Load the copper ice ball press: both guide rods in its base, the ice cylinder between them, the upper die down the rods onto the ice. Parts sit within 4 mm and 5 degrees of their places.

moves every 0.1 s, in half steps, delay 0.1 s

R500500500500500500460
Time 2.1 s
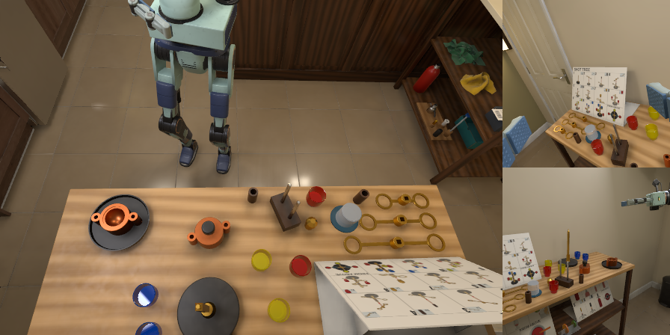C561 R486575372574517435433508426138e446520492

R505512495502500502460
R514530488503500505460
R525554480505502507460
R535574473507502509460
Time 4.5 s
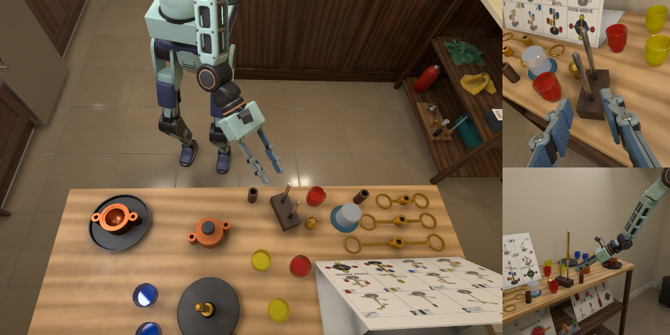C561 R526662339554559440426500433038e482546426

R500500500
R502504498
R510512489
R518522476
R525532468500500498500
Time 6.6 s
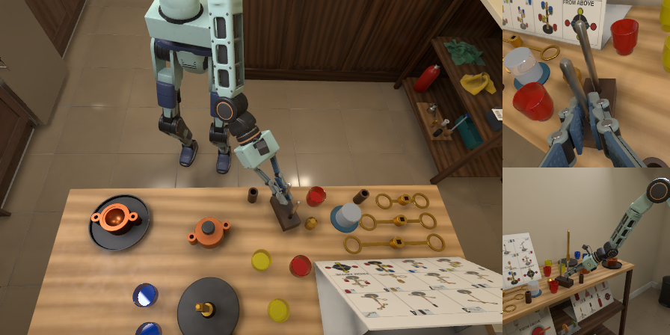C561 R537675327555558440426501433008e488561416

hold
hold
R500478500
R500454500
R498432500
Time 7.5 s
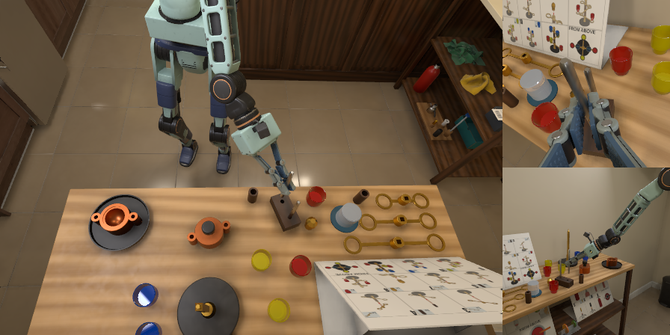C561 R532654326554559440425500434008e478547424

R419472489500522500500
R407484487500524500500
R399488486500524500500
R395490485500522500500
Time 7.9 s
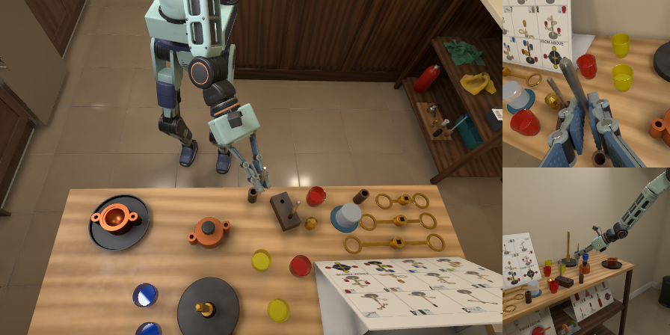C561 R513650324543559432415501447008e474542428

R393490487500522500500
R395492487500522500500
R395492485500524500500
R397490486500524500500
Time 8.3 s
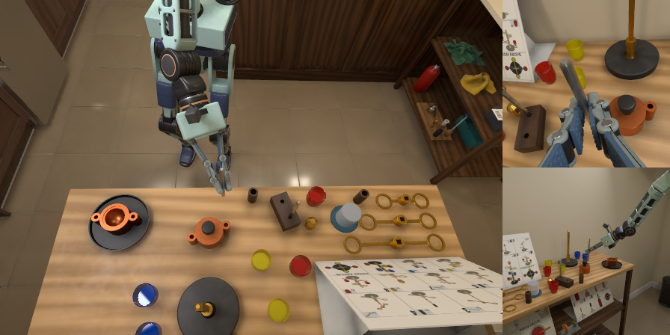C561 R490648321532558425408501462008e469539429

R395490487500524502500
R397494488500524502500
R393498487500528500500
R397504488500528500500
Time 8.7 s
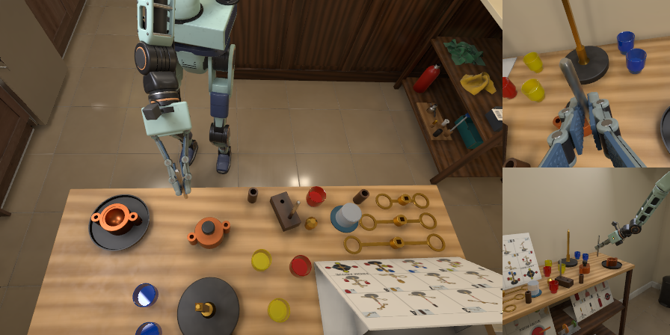C561 R470646319519558421403501477008e466538430

R399512488500526500500
R399520488500522502500
R401528488500516502500
R407536489500514500500
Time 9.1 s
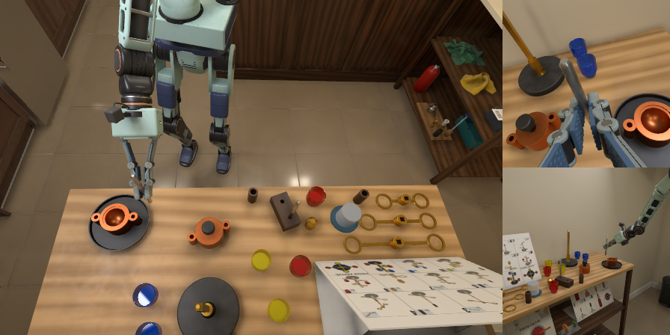C561 R448650316505559419400500494008e464540426

R417538489500514500500
R438532492500512500500
R458524495500510500500
R478512499
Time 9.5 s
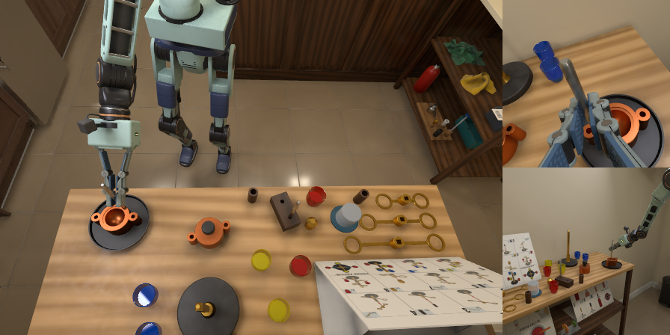C561 R432657314498559419400501503008e460546419

R494504501
hold
hold
R485500496
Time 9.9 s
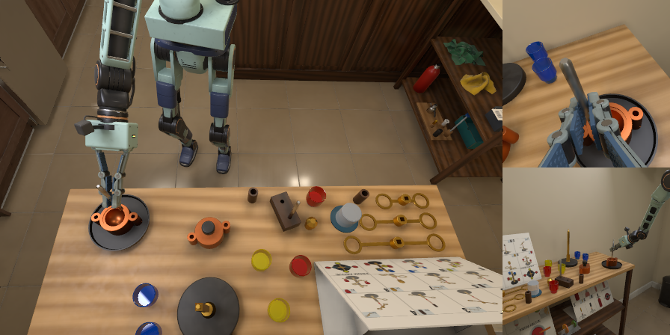C561 R430658314497559419400501505008e459548418

R467500493
R449500488
R441500487
R445502487
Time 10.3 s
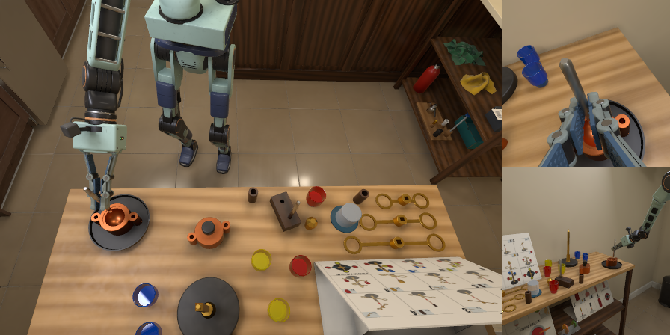C561 R420659312497559419400501505008e452549416

R455506491
R469510493
R481516495
R492518497
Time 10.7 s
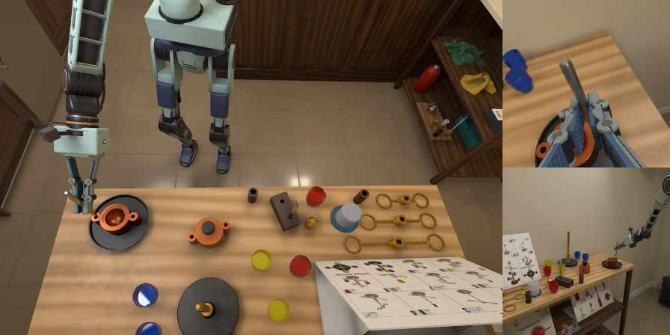C561 R413660310497559419400501505008e448551414

R498516500
R500516502500500502500
R500516500
R500522500
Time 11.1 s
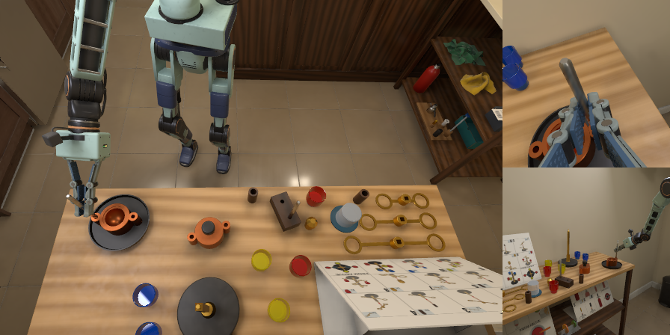C561 R413665310496559419400500505008e448555411

R500530500
R500532500
R500528500
R500520500
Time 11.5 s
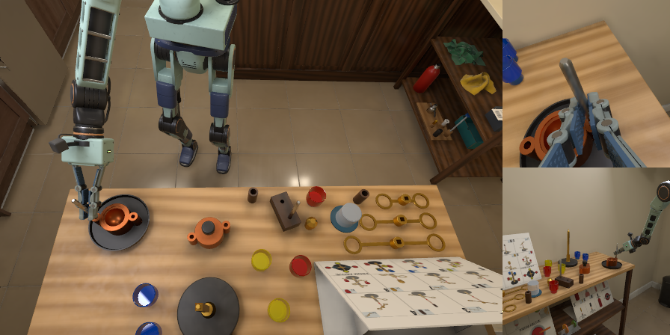C561 R413670310496559419400500505008e448559409

R500514502
R500508502
hold
hold
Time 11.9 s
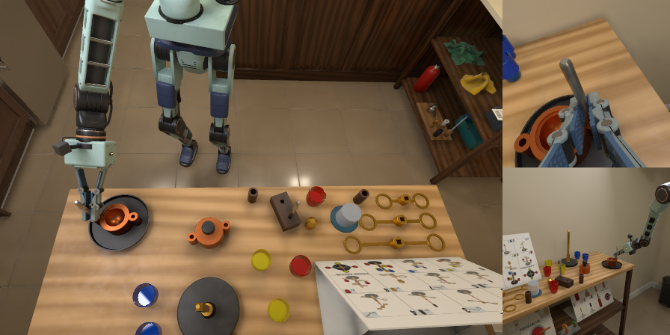C561 R413673310496558419400500505008e448561407

R500504500500500500526
hold
hold
hold
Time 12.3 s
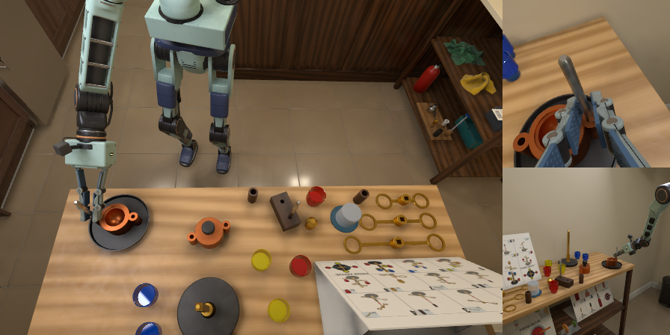C561 R413673310496558419400500505028e448561407

hold
hold
hold
hold
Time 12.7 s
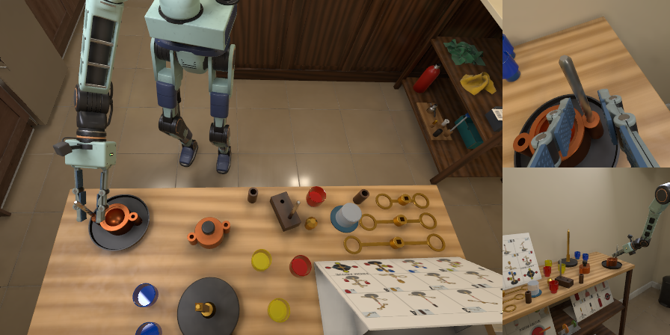C561 R413673310496558419400500505034e448561407

R501486516
R505472535
R518460551
R535460558502498500500
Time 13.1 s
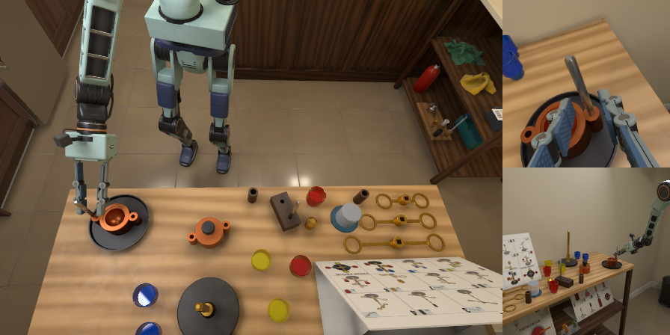C561 R414669315496558419400500505034e449558409

R564470541504492501500
R589486516506484501504e534474526
R603496504506480501500
R607498505506482501500
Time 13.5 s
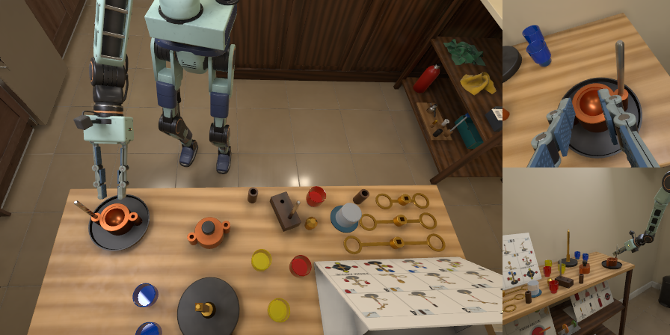C561 R432664322504561421400499495038e457548418

R607496505506484501500
R607496503506484501500
R607496503506482501500
R605496504506482501500
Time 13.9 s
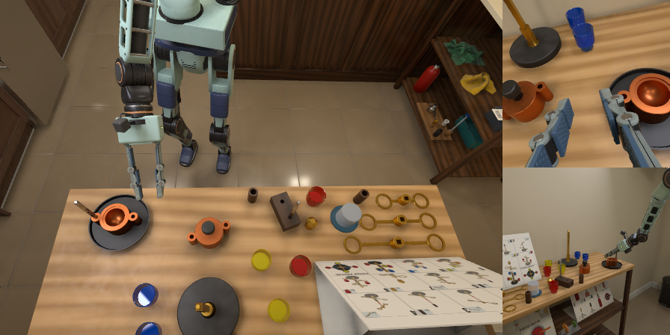C561 R452663323511564424401499484038e463546420

R603496504506484503500
R605496504504484503500
R605496502504484501500
R605496504506484501500
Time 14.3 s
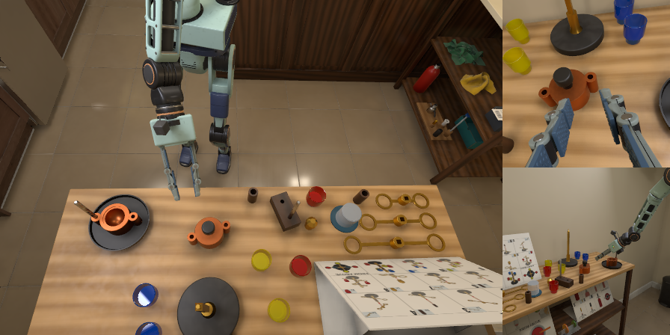C561 R475662324519567428404498472038e470544424

R605496504506482501500
R605496504504482501500
R605496502504484501500
R605496504506484501500
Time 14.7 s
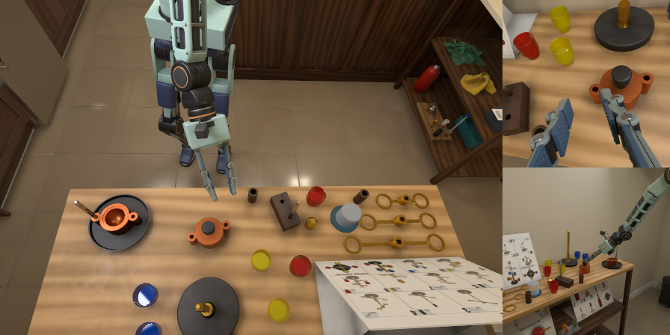C561 R498662324527570434408498460038e474544426

R605496504506482501500
R601496504506484501500
R599496503504484501500
R590496504504486501500
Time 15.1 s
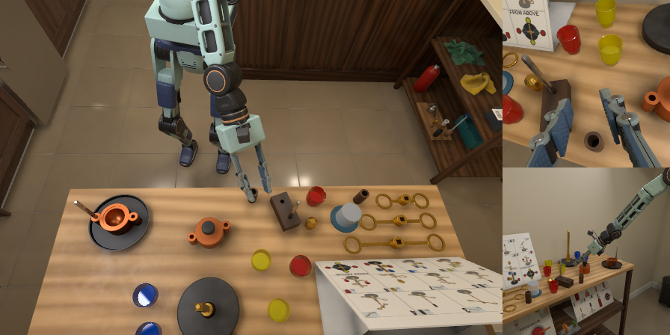C561 R520661325534573441414499450038e474546424

R568496503504488501500
R546498501502492498500
R522498501500496498500
R508500501
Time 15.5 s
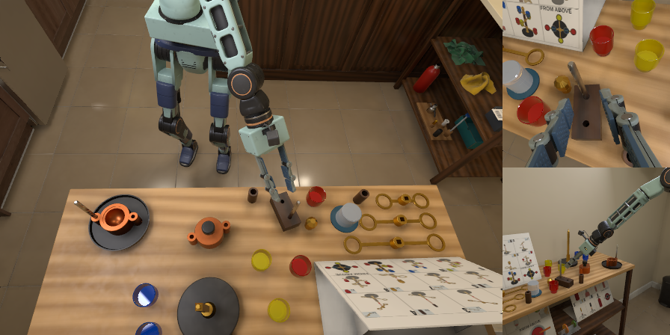C561 R534660326538574445418500443038e471549419

hold
hold
hold
hold
R507514493
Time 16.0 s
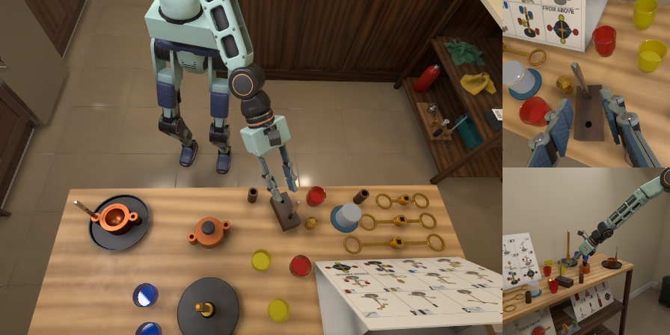C561 R534660326538574445418500443038e471549419

R513526484
R520538475
R521542469
R523544469
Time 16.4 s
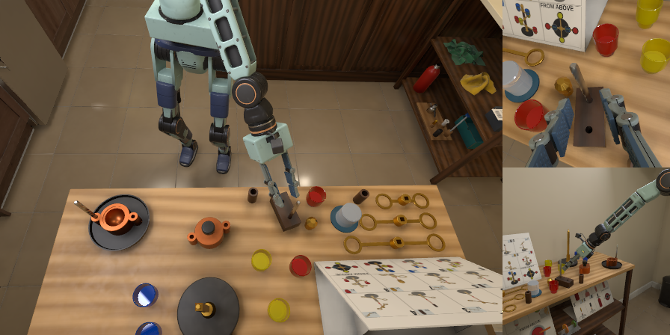C561 R537666322538574445418501443038e474557413

R521540471
R518530476
R513522482
R506512491
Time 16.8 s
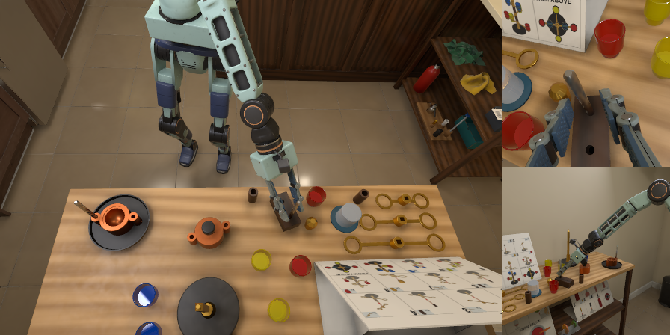C561 R541673316538574445418501443038e476564409

hold
hold
R500498500500500500462
hold
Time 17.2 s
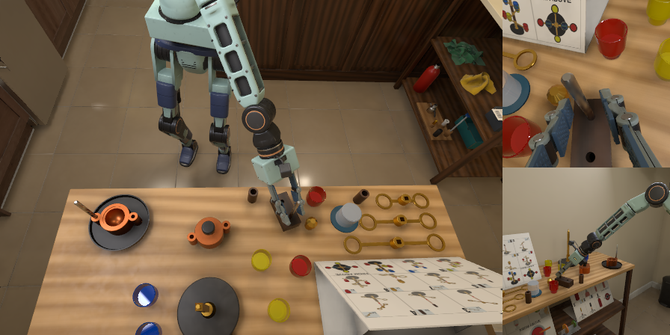C561 R542675315538574445418500443038e477566408

hold
hold
hold
hold
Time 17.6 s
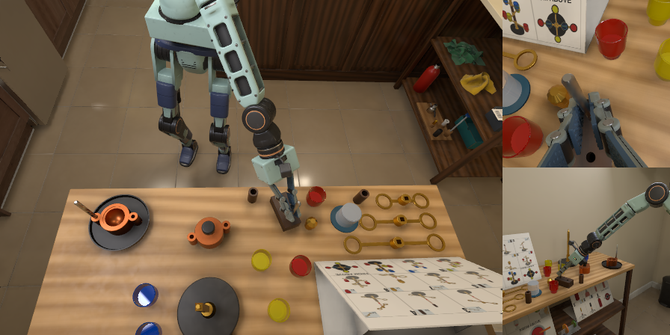C561 R542675315538574445418500443009e476566408

hold
hold
hold
hold
R500478500
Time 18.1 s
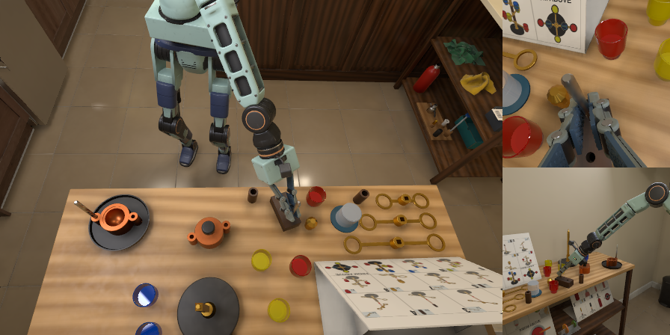C561 R542675315538574445418500443009e476566408

R500454500
R498430500
R492422499
R482424499500500500500e452466511
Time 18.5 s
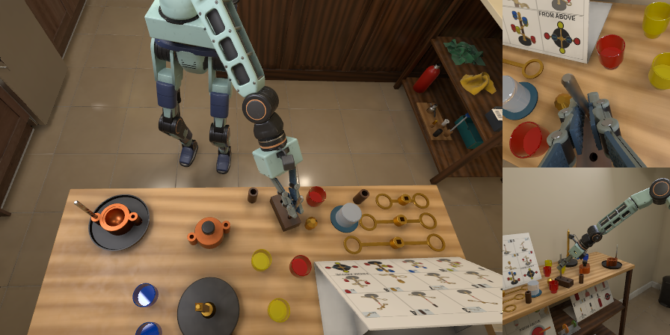C561 R541664315538574445417500444009e471562409

R466434497500506500500e463464518
R448450494500518498500e491458529
R434468492500530500500
R419476489500536500500
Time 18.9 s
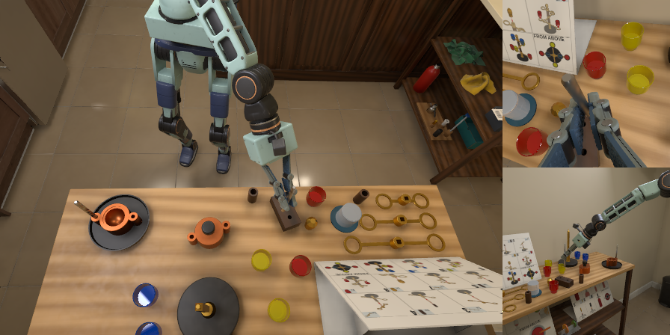C561 R532651314533574441413501451009e464554413

R407482489500538500500
R399486488500538500500
R399488488500538502500
R401492488502538502500
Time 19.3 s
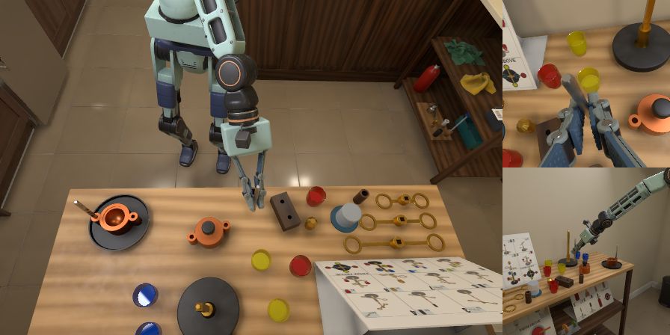C561 R512648312516574435403501477009e469546422

R398498490502538502500
R398504490500536502500
R398510490500538502500
R398516490500538500500e523512496
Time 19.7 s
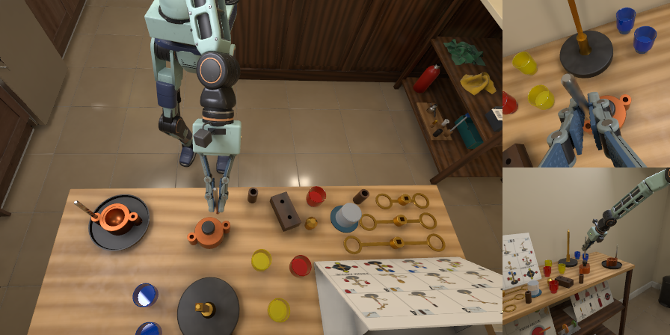C561 R490648310498574433400501504009e472544425

R401522488500538500500e522518489
R401526488500536502500e515524482
R398528490500538502500e508526477
R402528491500536500500
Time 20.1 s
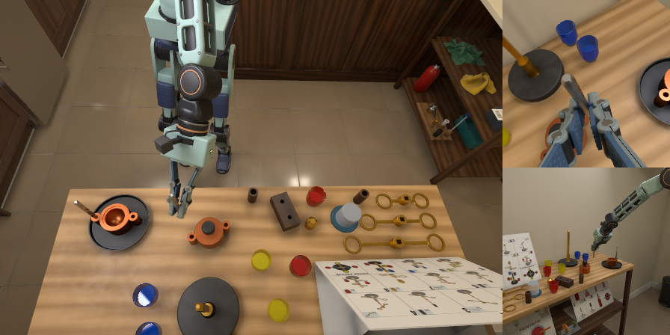C561 R468653307479575437405501532009e475547422

R410526492500532500500
R430520493500526502500
R456514495500518502500
R478506499
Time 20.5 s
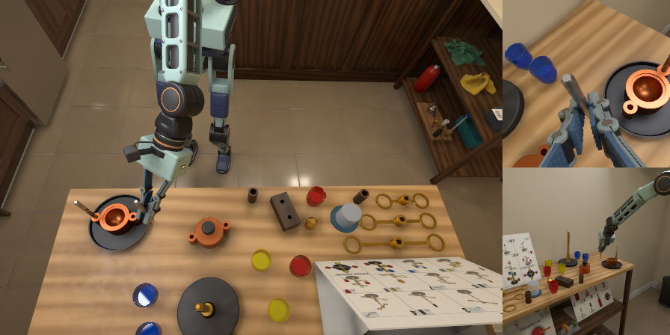C561 R451658306466575443415500552009e474553417

R492502501
R500498500498500500500
R502498500
R500500500500500500500
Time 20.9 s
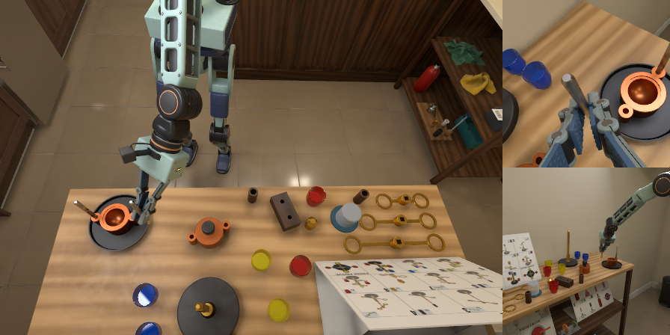C561 R449659306464574443416501554009e474554416

hold
hold
R483500507
R463500516
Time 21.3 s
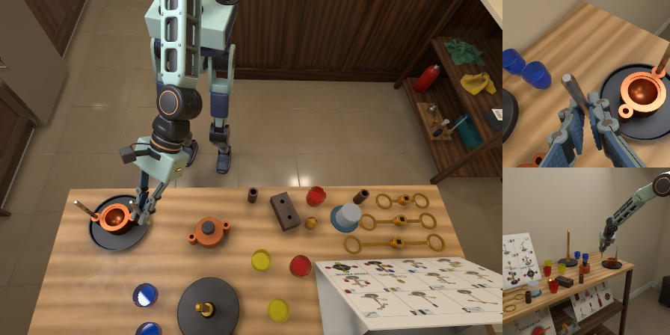C561 R448659306464574444416500554009e474554416

R450500522
R448504522
R461512516
R476518510
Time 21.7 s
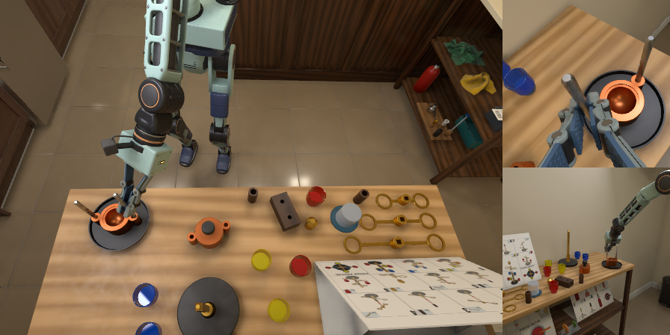C561 R439659310464574443416501554009e472551417

R491520505
R498518502
R500516500
R500518500
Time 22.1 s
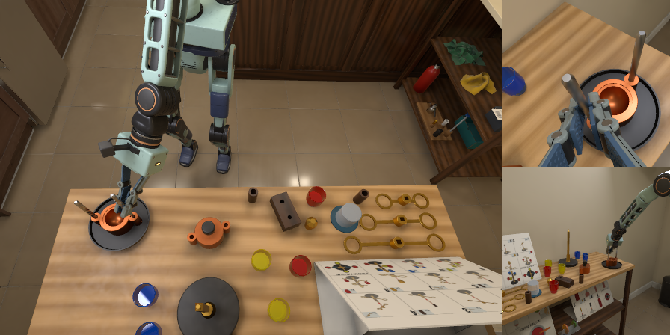C561 R436664311464574444416500554009e473553416

R500522500
R500530500
R500530500
R500526500
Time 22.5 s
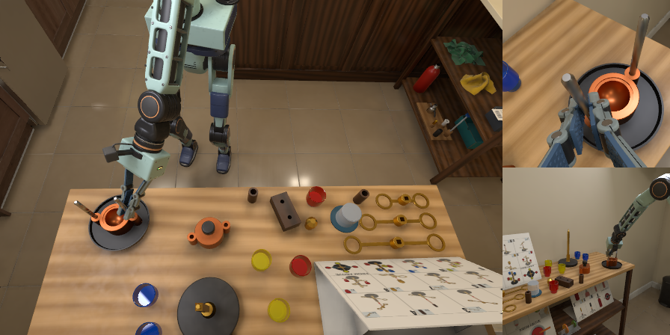C561 R437669311464574444416501554009e476557414

R500520500
R500516500
hold
R500502500
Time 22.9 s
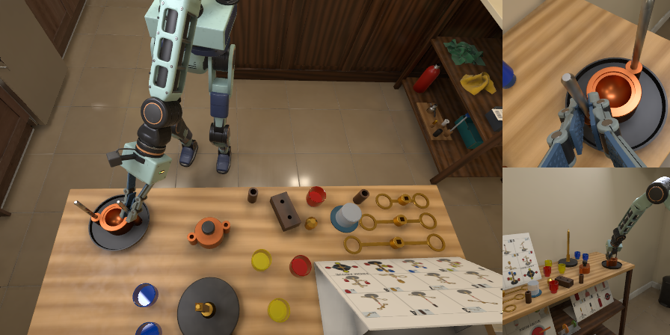C561 R437673311464574443416501554009e479561412

hold
hold
R500504500500500500525
hold
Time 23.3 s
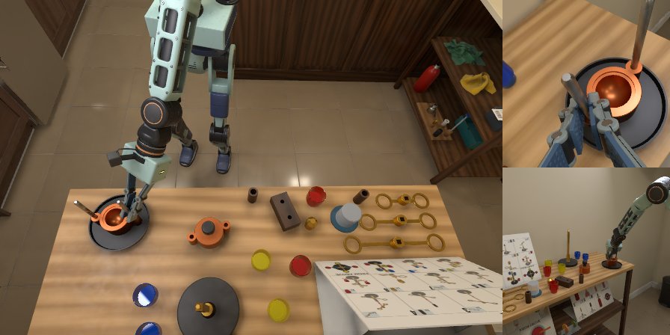C561 R437673311464574443416501554009e479561412

hold
hold
hold
hold
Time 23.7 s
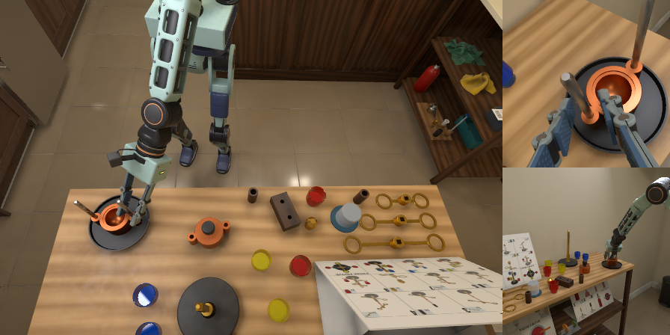C561 R437674311464574443416500554034e479561412

hold
hold
hold
R508482511
